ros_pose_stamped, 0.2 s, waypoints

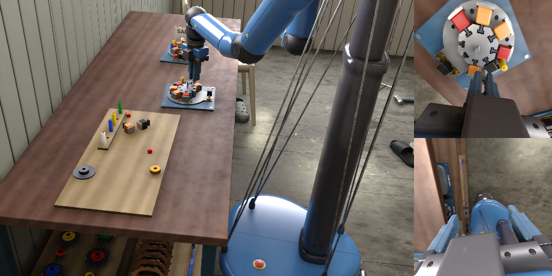R 178 -493 108, 0 0 -100, -94 -33 0, 94. L 431 -172 67, 0 0 -100, 83 -56 -1, 11. Base. Camera 110 1288 783, 14 -82 -55, -98 -21 5
right_pose: {position: {x: 0.1784, y: -0.4935, z: 0.1076}, orientation: {x: -0.815, y: 0.580, z: 0.001, w: 0.001}}
right_gripper: {position: 0.0940}
left_pose: {position: {x: 0.4306, y: -0.1718, z: 0.0666}, orientation: {x: -0.883, y: -0.470, z: 0.001, w: 0.003}}
left_gripper: {position: 0.0106}
base: {forward: 0.0000, left: 0.0000, turn_left: 0.000}

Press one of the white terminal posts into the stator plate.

right_pose: {position: {x: 0.1783, y: -0.4934, z: 0.1076}, orientation: {x: -0.815, y: 0.580, z: 0.001, w: 0.001}}
left_pose: {position: {x: 0.4308, y: -0.1729, z: 0.0583}, orientation: {x: -0.883, y: -0.470, z: 0.000, w: 0.001}}
left_gripper: {position: 0.0002}
base: {forward: 0.0001, left: 0.0000, turn_left: 0.000}
